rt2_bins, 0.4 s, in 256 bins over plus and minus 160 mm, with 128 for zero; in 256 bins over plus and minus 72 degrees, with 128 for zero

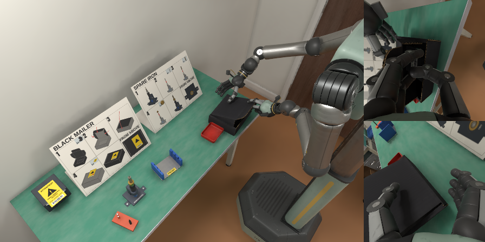R 577 2 91, 14 78 -61, 83 -43 -36, 105, tips 0 -62 145, 23 60 146, 0 61 147, -23 60 147. L 387 -19 97, 71 -12 -69, -70 -9 -71, 22, tips 0 -15 118, 23 -10 147, 0 -55 145, -23 -8 147. Base. Camera 33 997 1232, 41 -47 -78, -75 -66 0

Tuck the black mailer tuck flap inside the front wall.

0 128 128 128 129 129 127 45 128 128 128 128 128 128 128 128 128 128 128 128 144 125 128 129 128 128 242 128 128 127 128 136 126 128 128 128 128 128 128 128 128 128
